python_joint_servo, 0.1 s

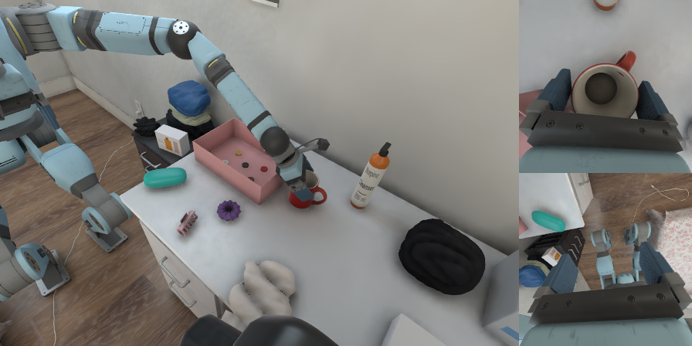R joints 103 9 -84 93 -76 97 -95, 507 63 337, 0 0 -100, 0 -100 0, 94. L joints 92 38 -121 50 76 -44 -119, 856 550 79, 52 33 -79, 54 -84 0, 94. Torso joints 176. Camera 1071 37 644, -43 56 -71, 76 65 6
right.servo_j([1.802, 0.155, -1.467, 1.619, -1.334, 1.696, -1.650])
right.gripper.move(0.094)
left.servo_j([1.602, 0.656, -2.117, 0.878, 1.327, -0.760, -2.069])
left.gripper.move(0.094)
torso.move(0.176)

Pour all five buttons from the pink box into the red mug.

right.servo_j([1.802, 0.155, -1.466, 1.620, -1.334, 1.696, -1.650])
left.servo_j([1.619, 0.666, -2.116, 0.902, 1.320, -0.774, -2.062])
